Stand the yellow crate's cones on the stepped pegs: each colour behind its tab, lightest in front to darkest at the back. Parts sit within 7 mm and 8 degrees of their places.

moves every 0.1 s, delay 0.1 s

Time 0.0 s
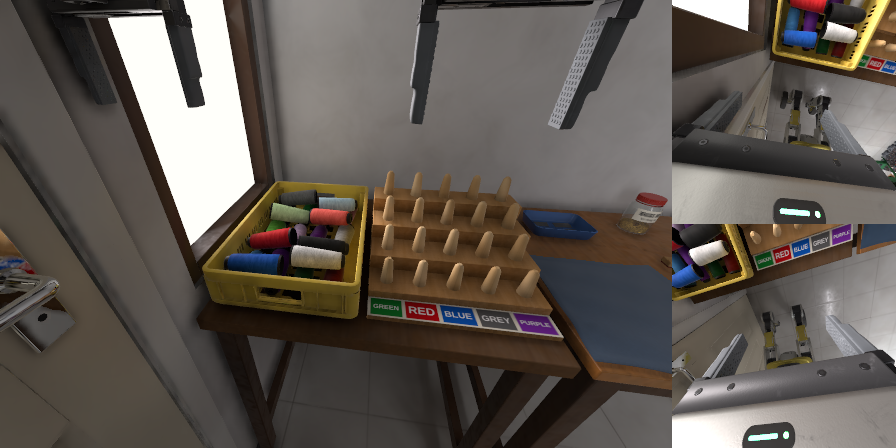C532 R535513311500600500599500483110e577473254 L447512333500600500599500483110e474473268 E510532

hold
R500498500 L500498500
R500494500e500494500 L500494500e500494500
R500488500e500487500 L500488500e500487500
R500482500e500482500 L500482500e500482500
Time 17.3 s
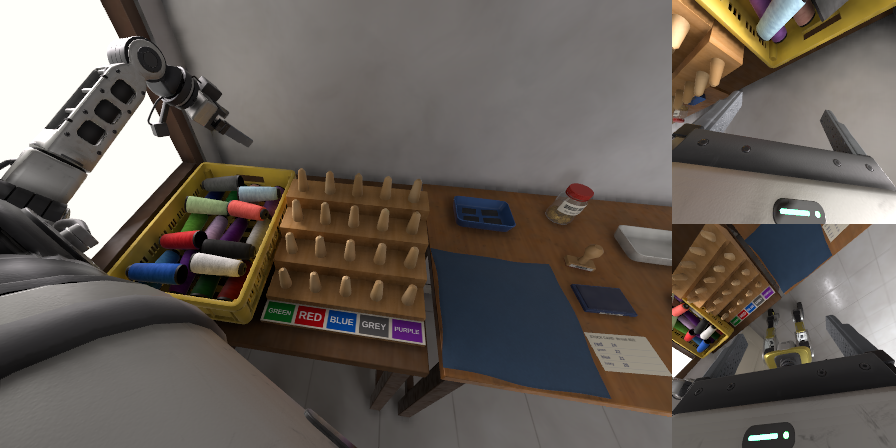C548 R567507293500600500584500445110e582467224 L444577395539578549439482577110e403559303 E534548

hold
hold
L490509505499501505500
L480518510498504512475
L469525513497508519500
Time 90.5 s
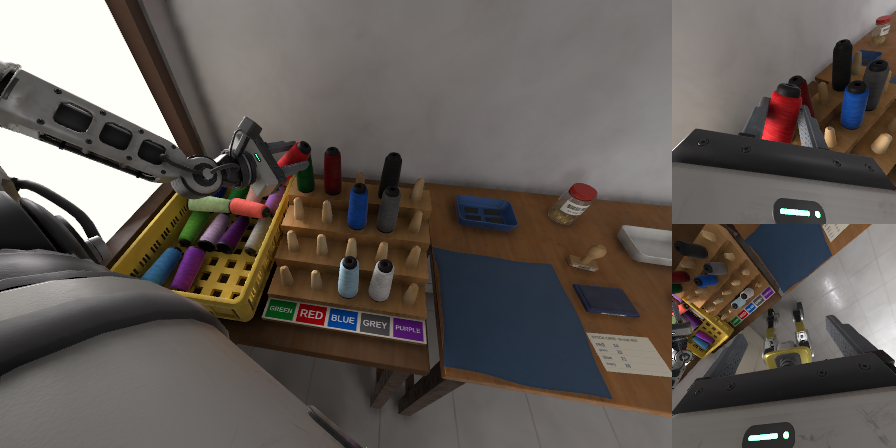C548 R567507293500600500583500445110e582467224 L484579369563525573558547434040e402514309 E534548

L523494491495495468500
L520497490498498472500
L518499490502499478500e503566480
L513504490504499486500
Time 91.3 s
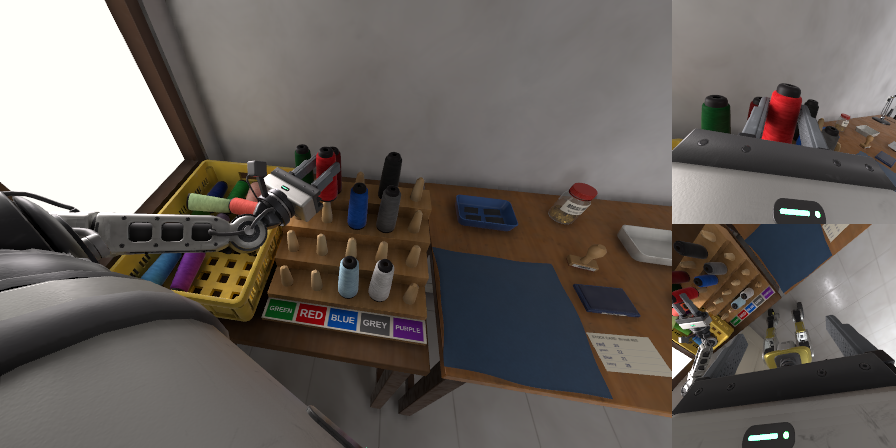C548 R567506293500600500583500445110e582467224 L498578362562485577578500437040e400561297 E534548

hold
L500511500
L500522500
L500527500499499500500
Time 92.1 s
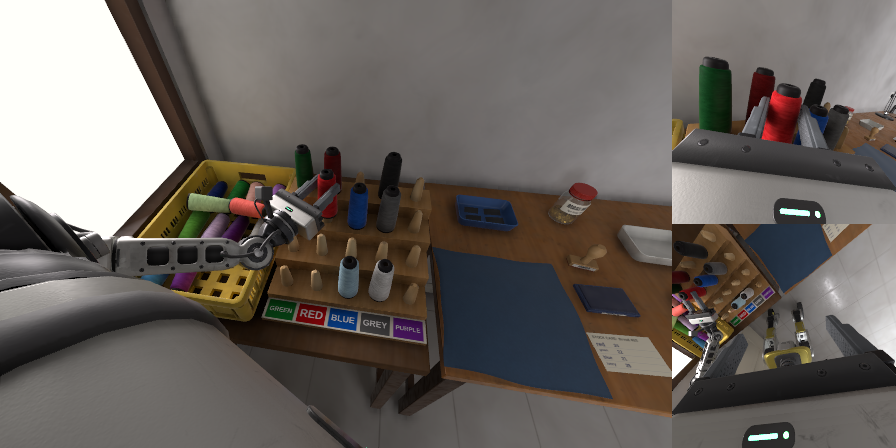C548 R567506293500600500583500445110e582467224 L498593362562487578578499438040e404570294 E534548

L500512500500501501513
hold
L499501500500500500500
hold
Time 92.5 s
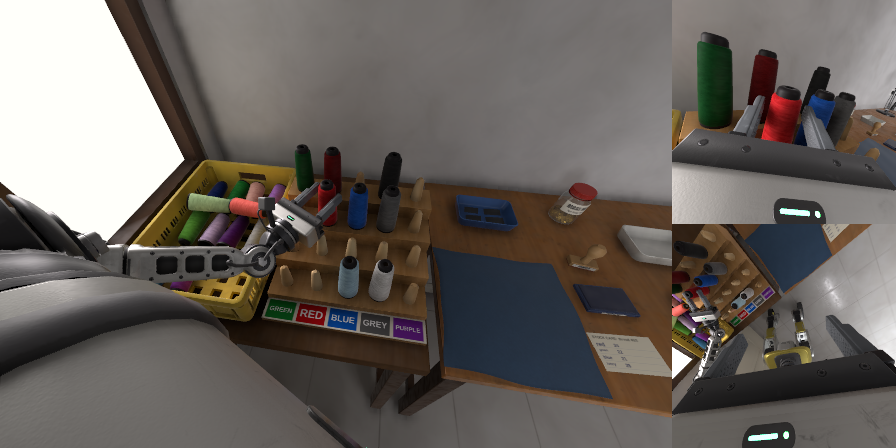C548 R567506293500600500583500445110e582467224 L498598362562487577578500437053e405572293 E534548

hold
hold
L500492499
L498484496500499502500
L490485488503498508500
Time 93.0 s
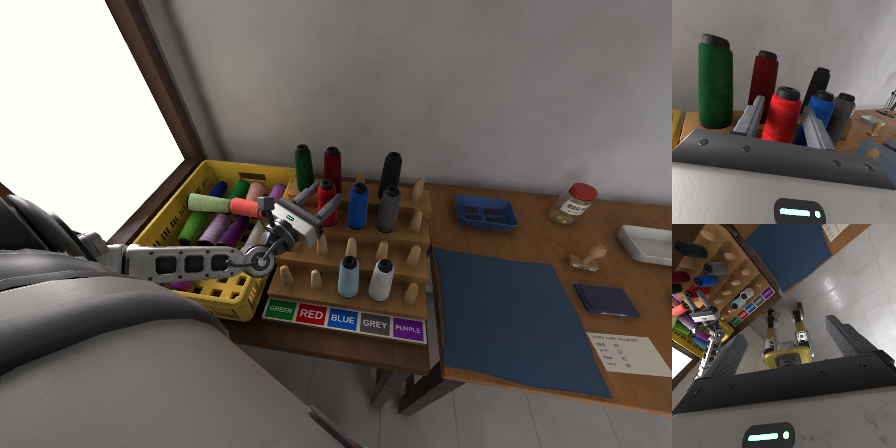C548 R567506293500600500583500445110e582467224 L498597362562487577578500437053e405572293 E534548

L483491480506496515500
L478501482506492523500e483469503
L475509488503490530500
L474514495499490534500
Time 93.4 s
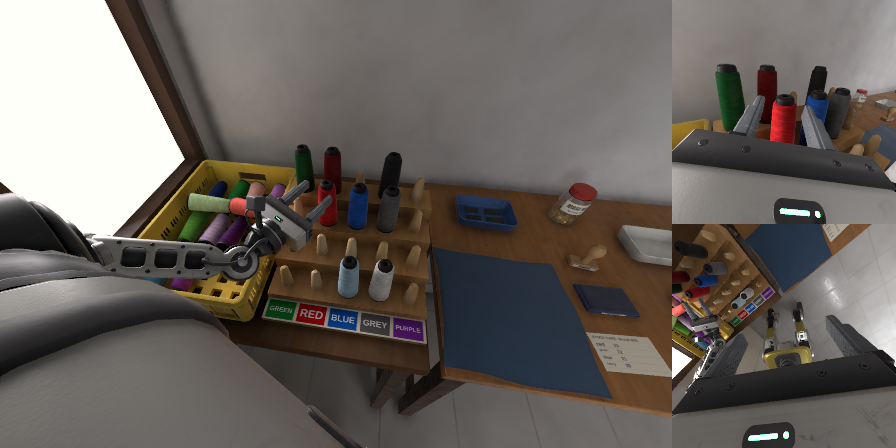C548 R567506293500600500583500445110e582467224 L491593355559495581580521443053e398561294 E534548

L474516500496490536503
L474517505494491536500
L474517507492493536500
L473517507489495536500
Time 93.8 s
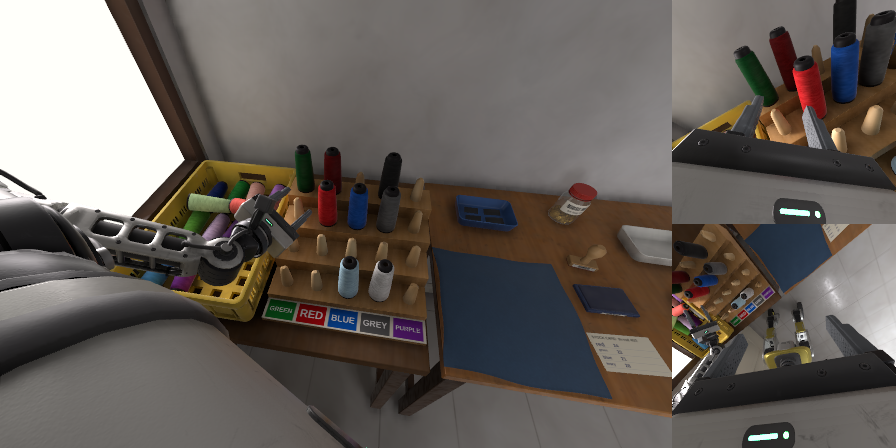C548 R567507293500600500583500445110e582467224 L480600355540527587566558452056e396548299 E534548

L472517506487497535500
L472516506485499534500
L471515506484500534500
L472513506482502533500
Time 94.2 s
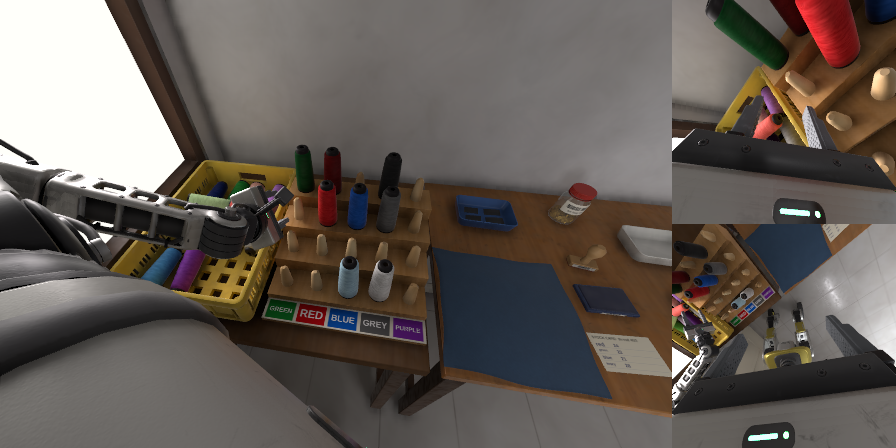C548 R567507293500600500583500445110e582467224 L468607357513558581532575441056e397541304 E534548

L474512506479504531500
L476510509478505530500
L477509511476506529500
L479508515474507527500
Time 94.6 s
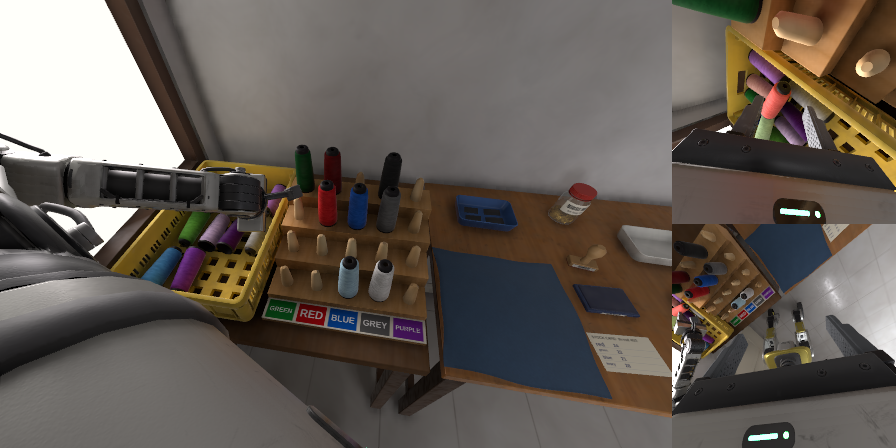C548 R567507293500600500583500445110e582467224 L456612361484578560495560420056e400547306 E534548

L481506519474508524500
L484505523475509520500
L488504526478509516500
L493505523485507510500
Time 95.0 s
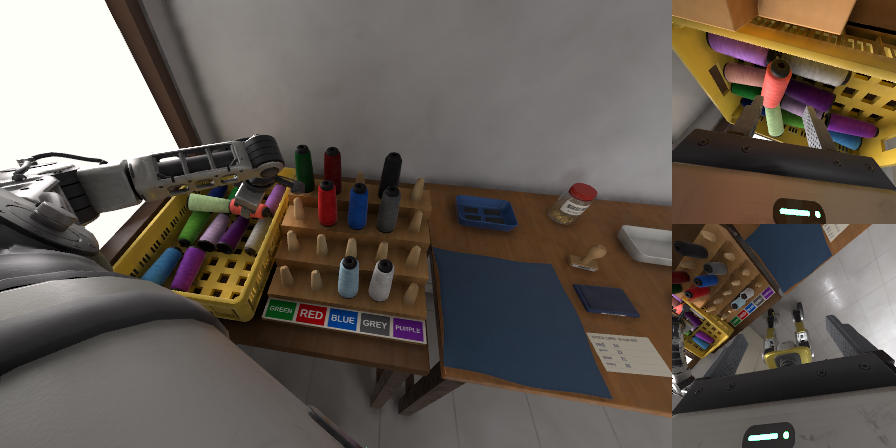C548 R567507293500600500583500445110e582467224 L447615369459586530470518406056e411559312 E534548

L497506518492505506500
L498504510497503503500
hold
hold
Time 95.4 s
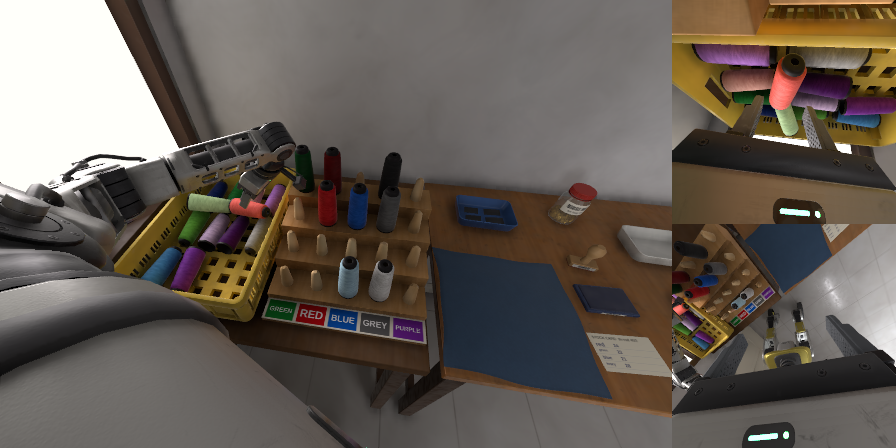C548 R567507293500600500583500445110e582467224 L445617376452585519462499408056e419563317 E534548

hold
L501510500
L501521500
L502526499500501500500
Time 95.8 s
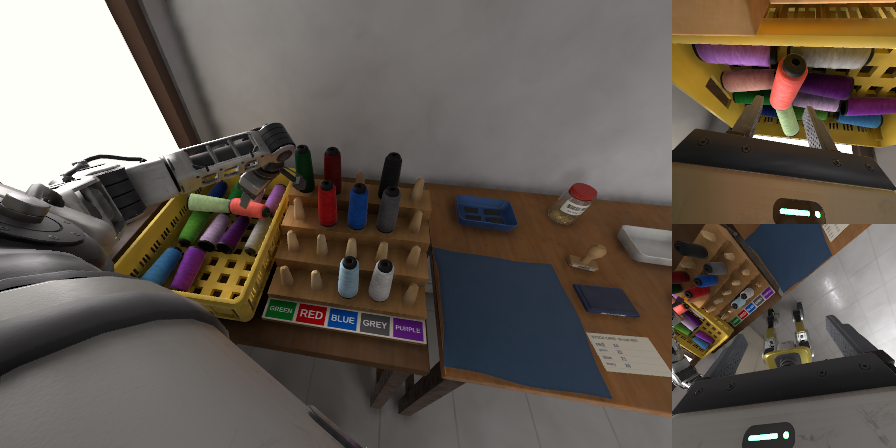C548 R567507293500600500583500445110e582467224 L445618377452585520462500408056e420563317 E534548

L503525498
L503520498
L502514499
L502507500
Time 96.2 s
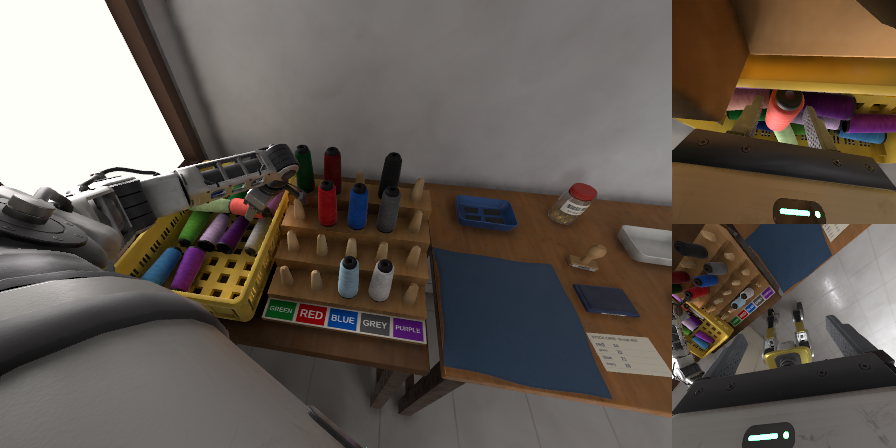C548 R567507293500600500583500445110e582467224 L446629376452585520461500408056e422567316 E534548

L500502500
L500500500
L500500500500500500475
hold
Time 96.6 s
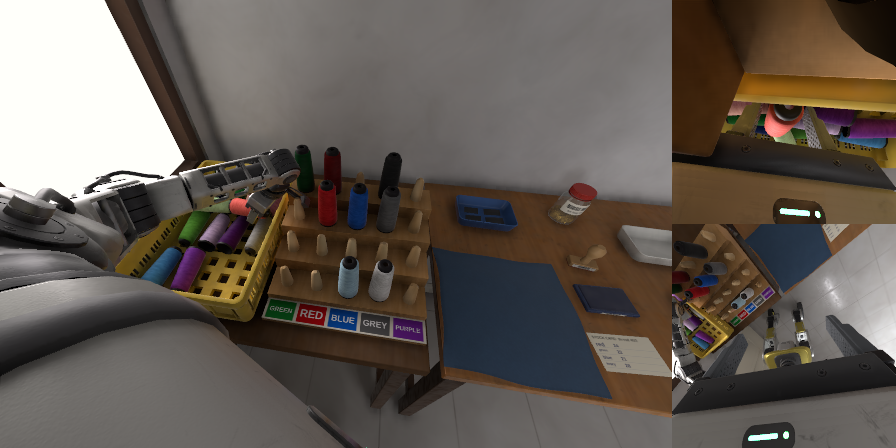C548 R567507293500600500583500445110e582467224 L447631376452585520461500408056e423568315 E534548

hold
hold
hold
hold
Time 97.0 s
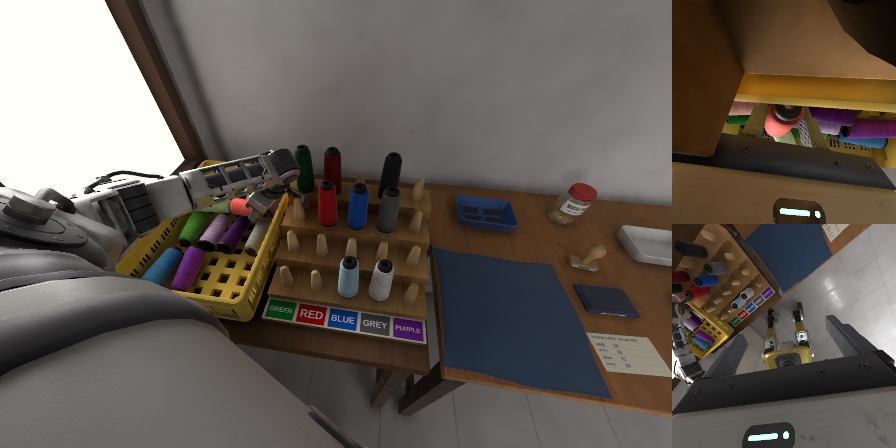C548 R567507293500600500583500445110e582467224 L447631376452585520461500408040e423568315 E534548

L502494497499500497500
L506487494499500493500
L510477489498500489500
L516470484497499484500
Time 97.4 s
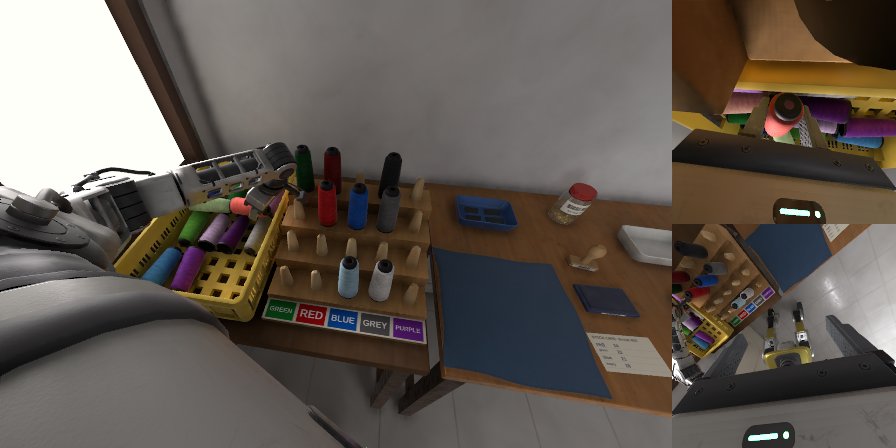C548 R567507293500600500583500445110e582467224 L449627374459589520461502408040e421567315 E534548

L522464479496496478500
L527460475495494475500
L532457473495493474500
L536457471494493473500
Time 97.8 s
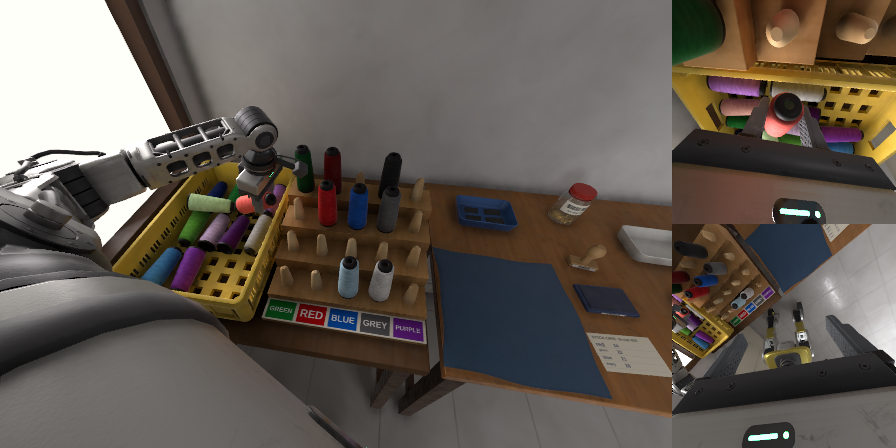C548 R567507293500600500583500445110e582467224 L459611365489599513468509406040e411558312 E534548

L539460471492492472500
L542463471491492471500
L545468471490494470500
L546474473489496469500
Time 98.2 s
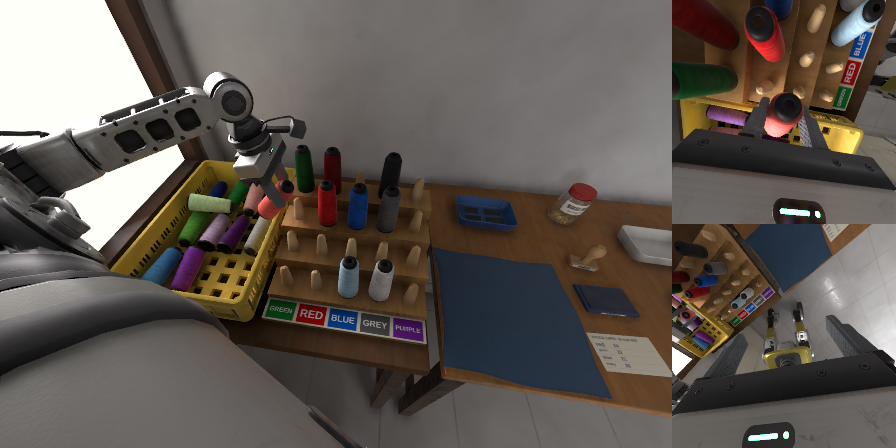C548 R567507293500600500583500445110e582467224 L477594352530595503483509402040e403550308 E534548

L543484477489499468500
L537493483491501470500
L526504490494501477500
L516510495496501485500
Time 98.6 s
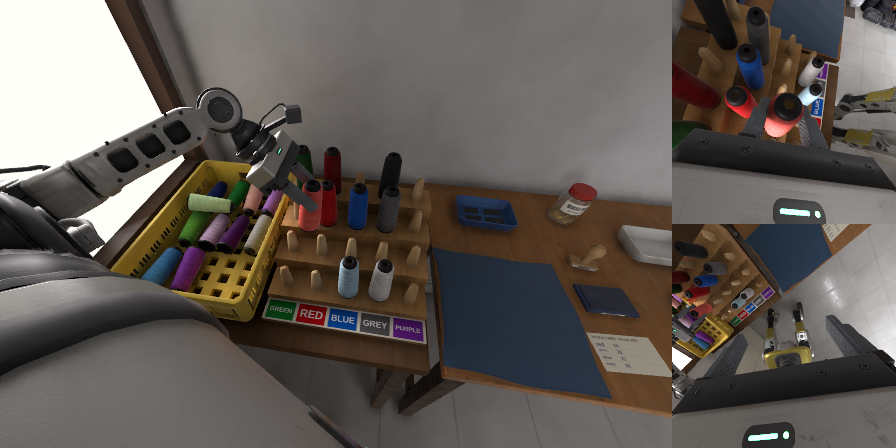C548 R567507293500600500583500445110e582467224 L494588343568573491486501401040e402559302 E534548

L508508498498501492500
hold
hold
hold
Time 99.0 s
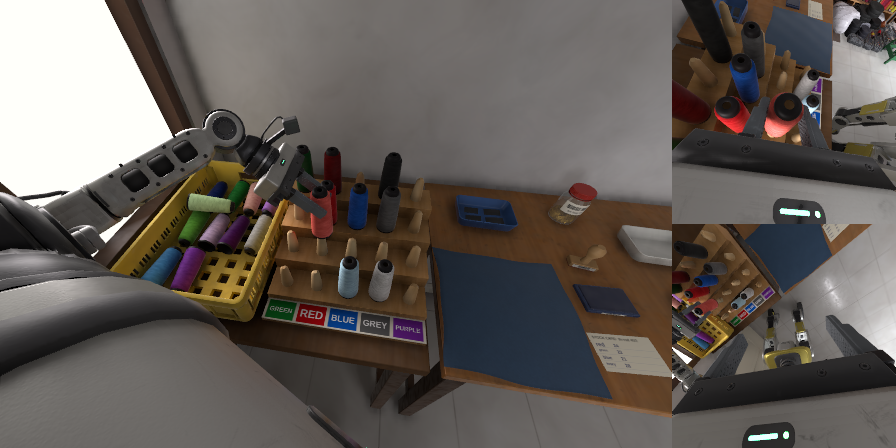C548 R567507293500600500583500445110e582467224 L497591342575565489485500401040e405567299 E534548

L499510500500500501500
L499521500500500502500
L499528500500499502500
L499529500
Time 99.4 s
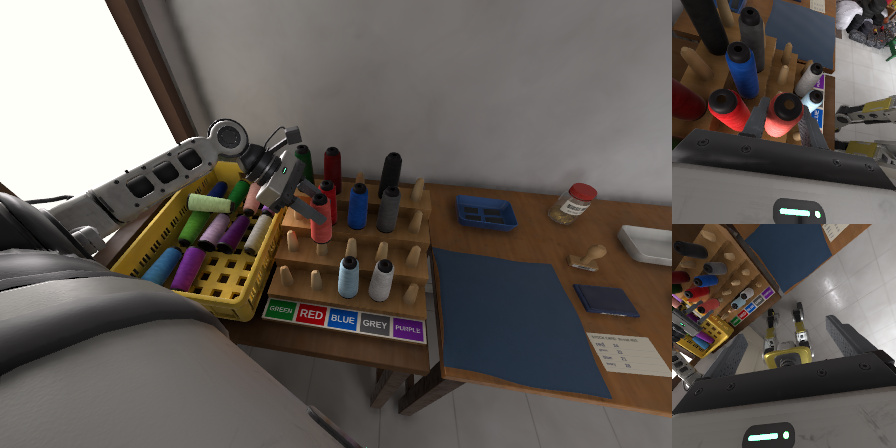C548 R567507293500600500583500445110e582467224 L497597342574566489485500401040e405568298 E534548

L500527500
L500523500
L500517500
L500512500500500500513
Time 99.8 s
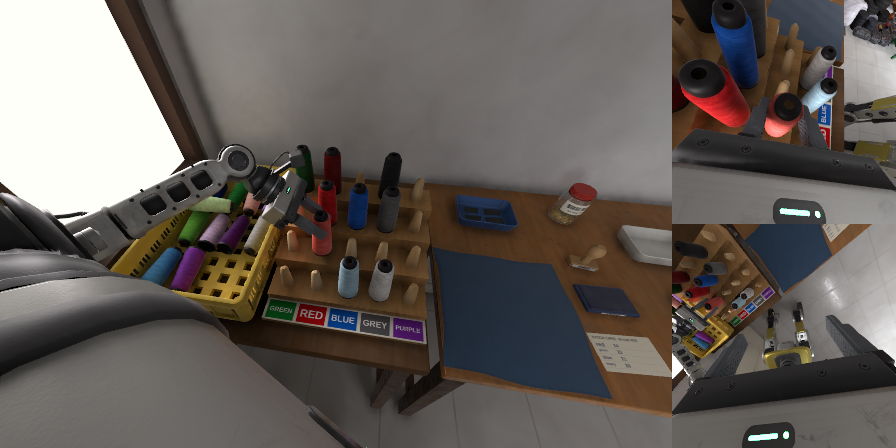C548 R567507293500600500583500445110e582467224 L497608342574567489486500401040e407572296 E534548

hold
L499501500
hold
L500500500
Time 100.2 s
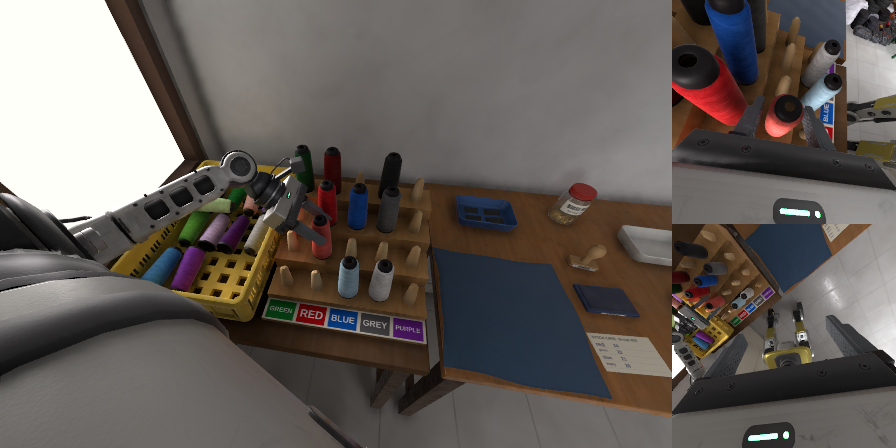C548 R567507293500600500583500445110e582467224 L496610342574567489486500401053e407574295 E534548

hold
hold
hold
L499491500500500501500
L497483501500500502500
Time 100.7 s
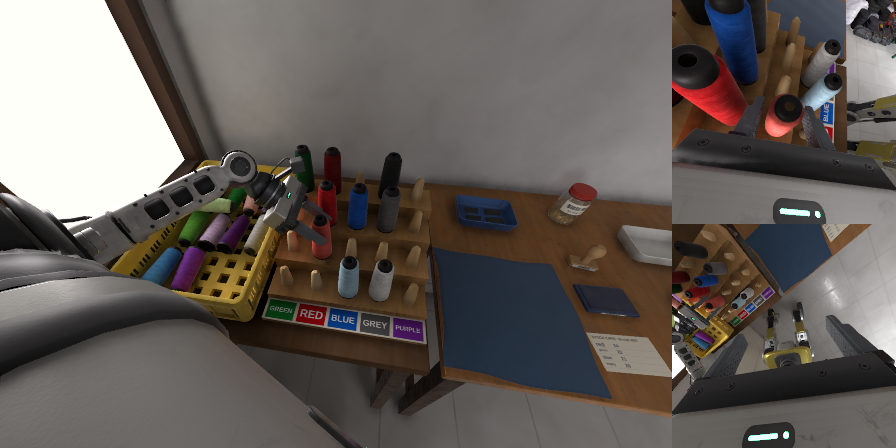C548 R567507293500600500583500445110e582467224 L496610342574567489486500401053e407574295 E534548

L488480503497496505500
L478482506494491509500
L468490510491486513500
L461500513489482515497
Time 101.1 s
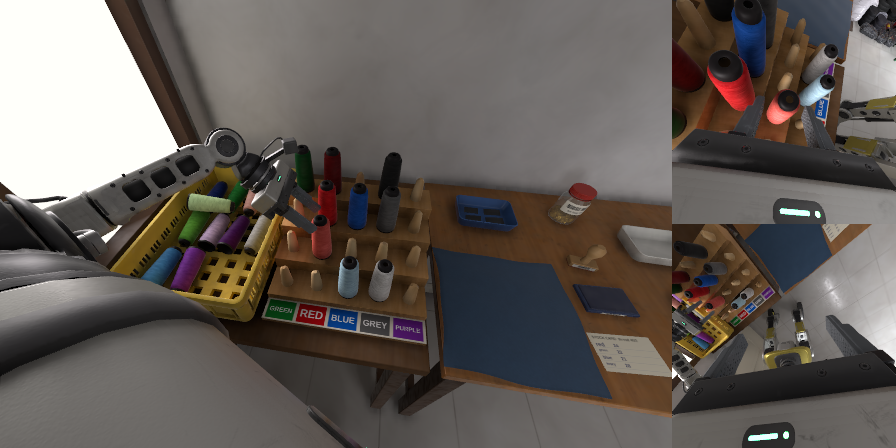C548 R567507293500600500583500445110e582467224 L489602344567574492496493400053e403567297 E534548

L457508516488478516500
L455511519488476516497
L454514521489475516500
L453516523490474515500
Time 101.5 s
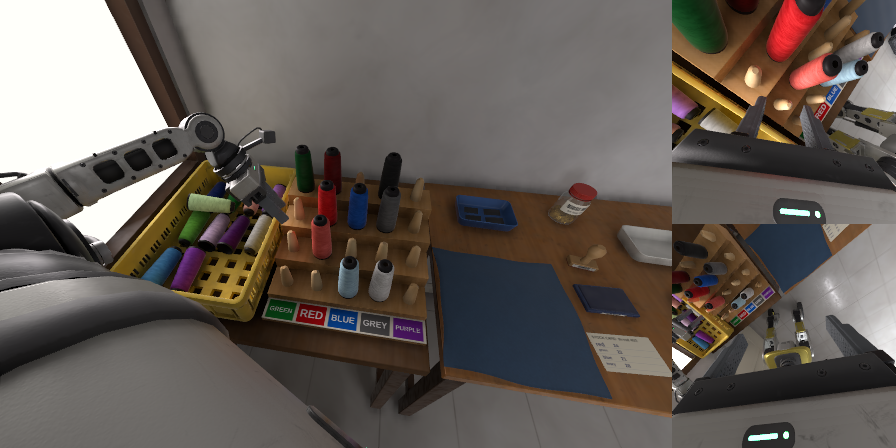C548 R567507293500600500583500445110e582467224 L470605352550587497532478408049e398557297 E534548

L454516525492473514500
L456516525494473514500
L460517525495472515500
L463515526496471515500
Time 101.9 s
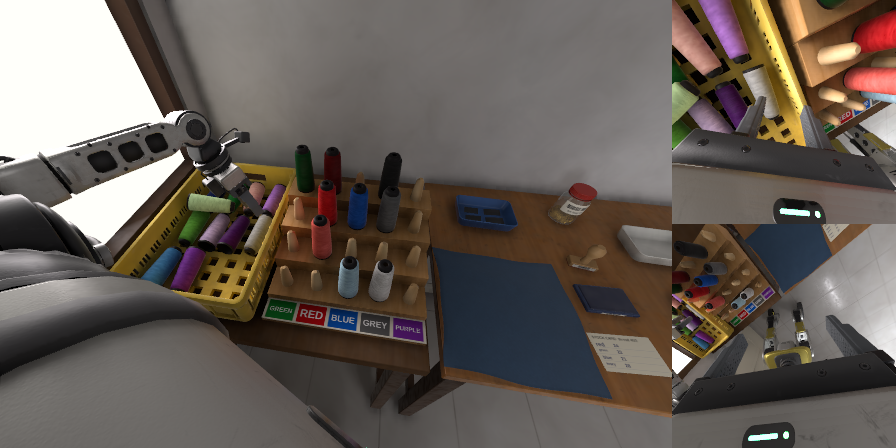C548 R567507293500600500583500445110e582467224 L450613362530595503571479433049e397552299 E534548

L468513525498471514500
L473512523500474512500
L481510518501481510500
L489507512502488508500
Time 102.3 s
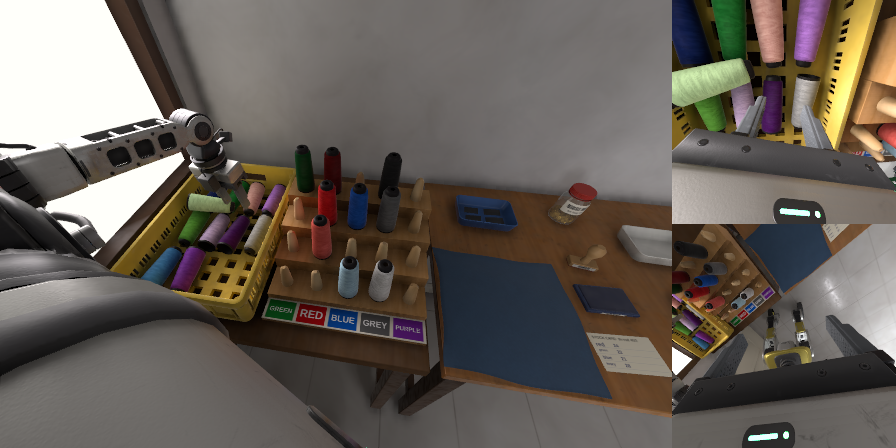C548 R567507293500600500583500445110e582467224 L437618373509599508594494467049e400550304 E534548

L496504506501494504500
hold
hold
hold
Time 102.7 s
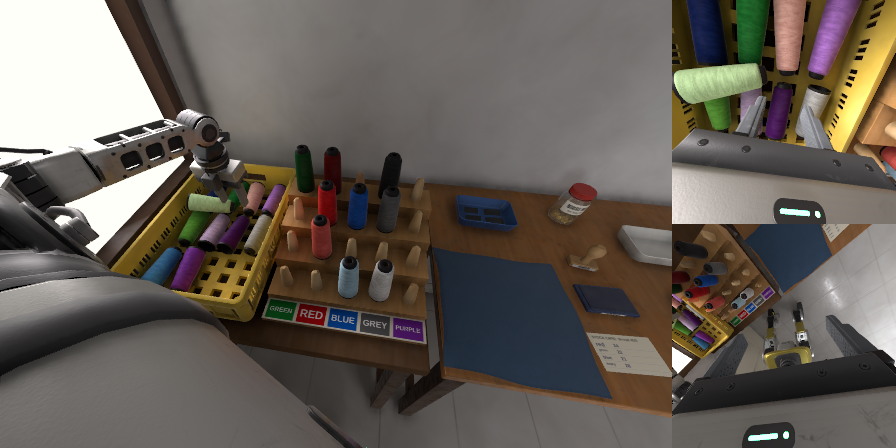C548 R567507293500600500583500445110e582467224 L435620375503600509597500475049e402553306 E534548

hold
L500516499500498500500
L500532498501497500500
L500539498
L499538498
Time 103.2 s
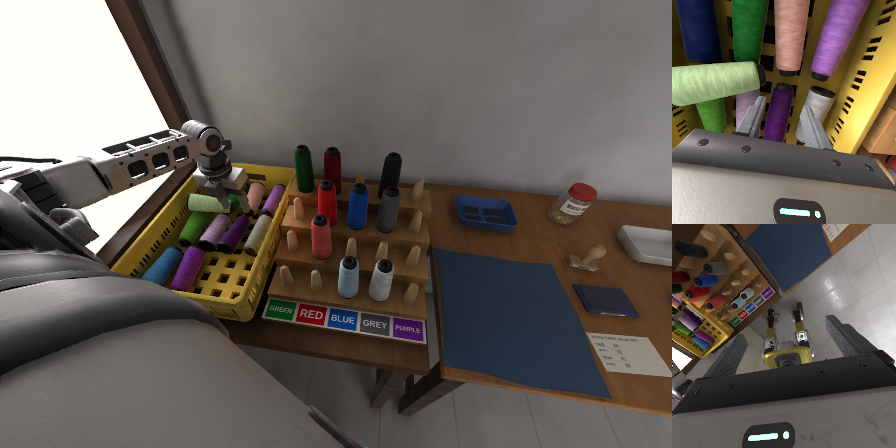C548 R567507293500600500583500445110e582467224 L435627374503599510597500477049e403557305 E534548

L500531499
L500521499
L500511500
hold
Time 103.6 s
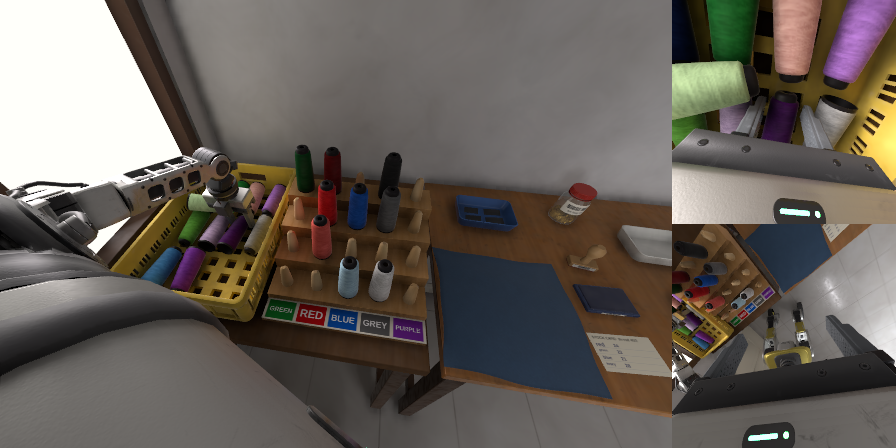C548 R567507293500600500583500445110e582467224 L435640374503599510597500478049e407565304 E534548

hold
L500499500500500500481
hold
hold
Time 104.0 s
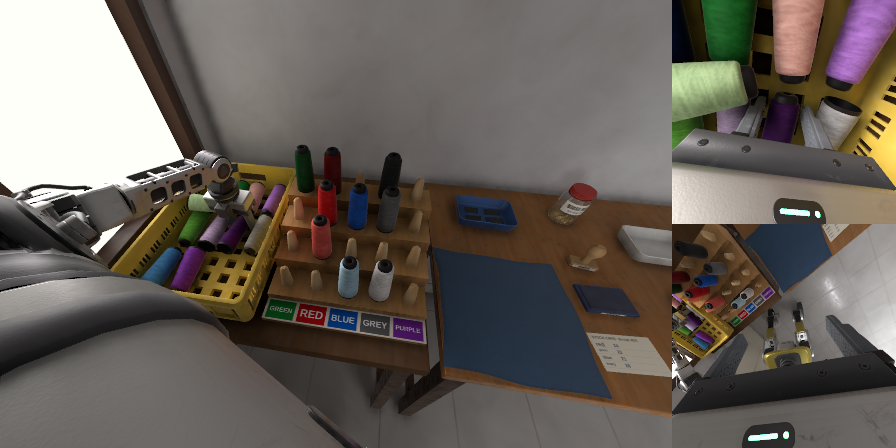C548 R567507293500600500583500445110e582467224 L435641374503599510597500478041e408565304 E534548

hold
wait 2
L500489500
L500476500
L502462499
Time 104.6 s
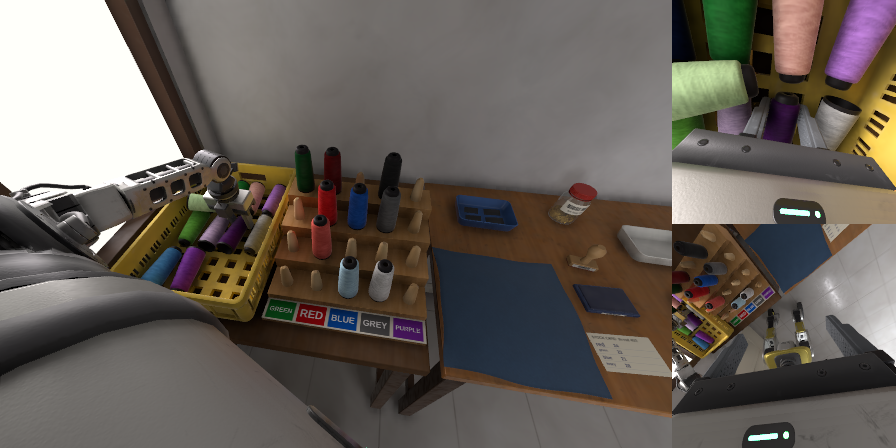C548 R567507293500600500583500445110e582467224 L435639374503599510597500478038e407564304 E534548

L506452499
L512444499502499500500
L519441499505499500500
L527443499508500501500
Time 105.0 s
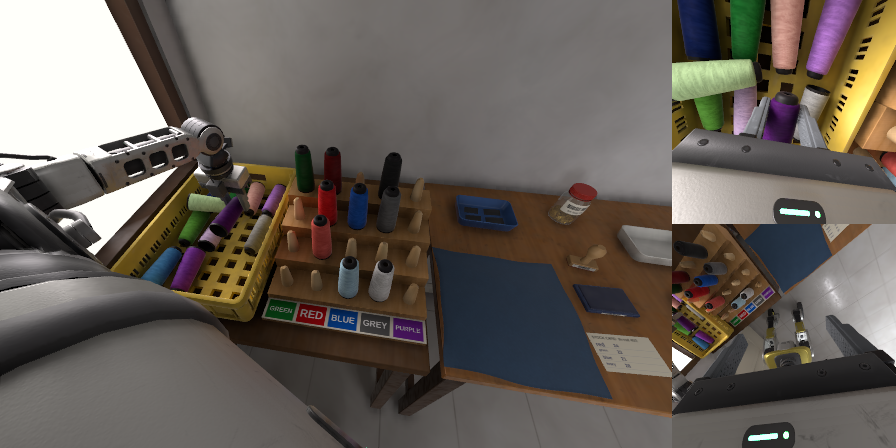C548 R567507293500600500583500445110e582467224 L438619374502599512598500478038e401553305 E534548

L534447500511500500500
L540451501515500500500
L544455502518500500500
L548460502520499500500
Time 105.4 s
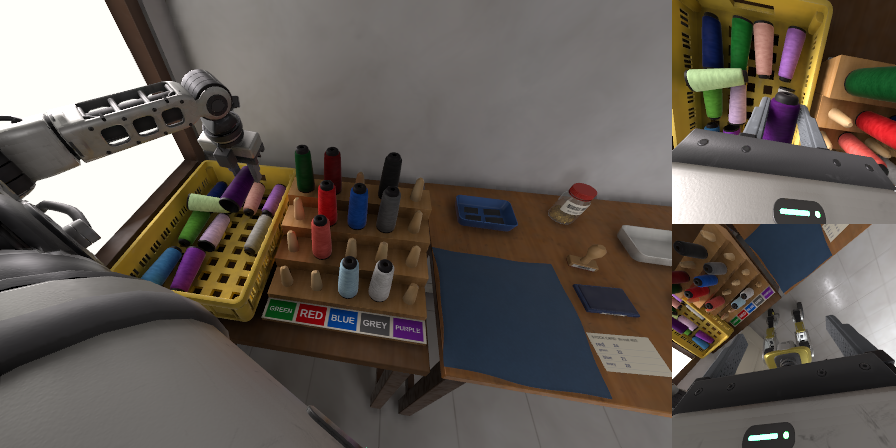C548 R567507293500600500583500445110e582467224 L452595374501596529598505479038e400544307 E534548

L550462502521499500500
L552464502521499499500
L554466501521498498500
L556467501521497498500
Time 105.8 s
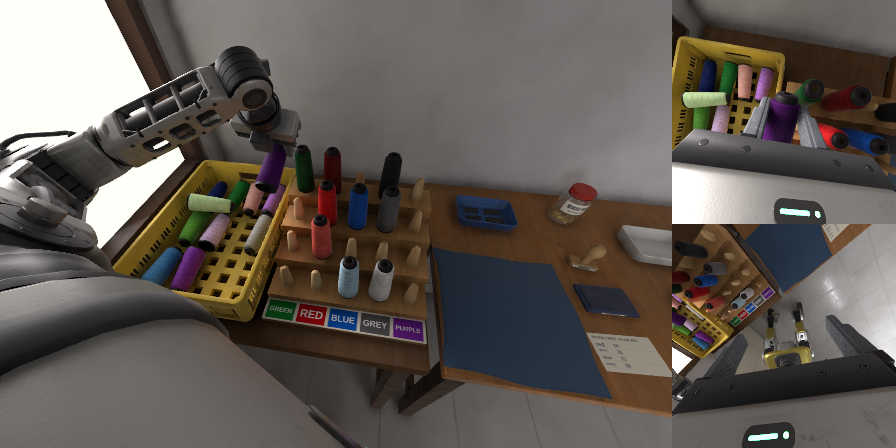C548 R567507293500600500583500445110e582467224 L474578374501582557598511483038e411555314 E534548

L557468501521497498500
L557471501521497497500
L557473501522497497500
L558475500523498497500
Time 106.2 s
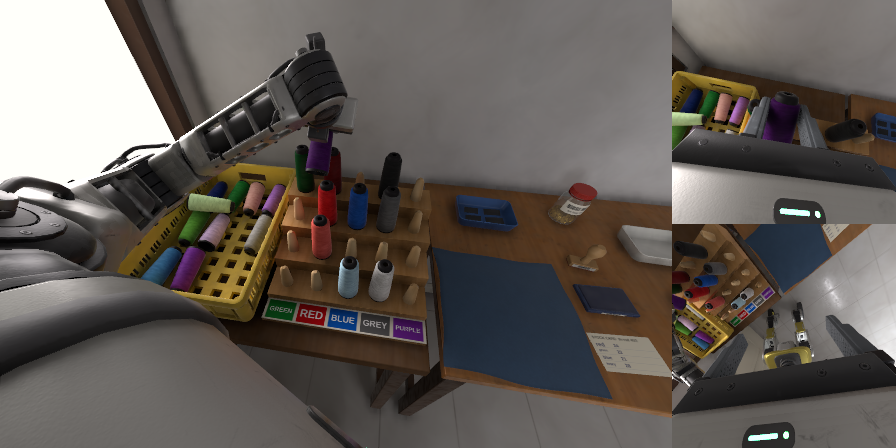C548 R567507293500600500583500445110e582467224 L499565375499560580599512492038e435564324 E534548

L559477499523498496500
L558480499525498495500e549501502
L557484499526498495500e546499499
L556491499526499495500e544502494
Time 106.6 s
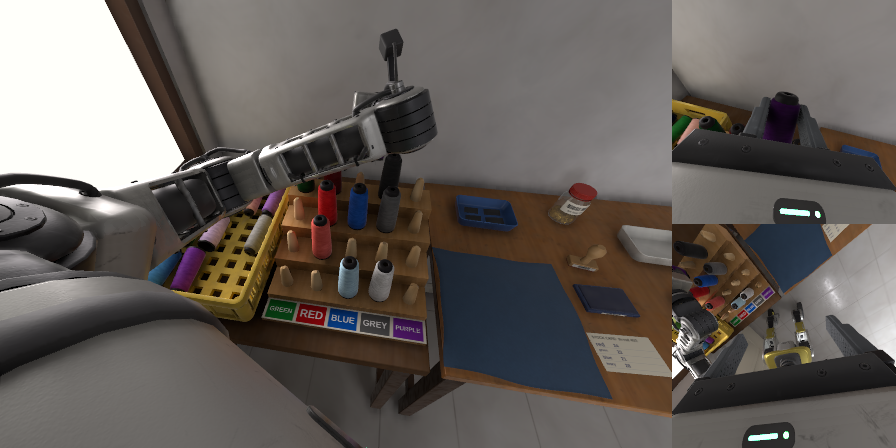C548 R567507293500600500583500445110e582467224 L525555375498528596600508500038e459566327 E534548

L554500499525500495500e542504489
L544517499520500496500e533508486
L531532499514500498500e524511485
L516536500
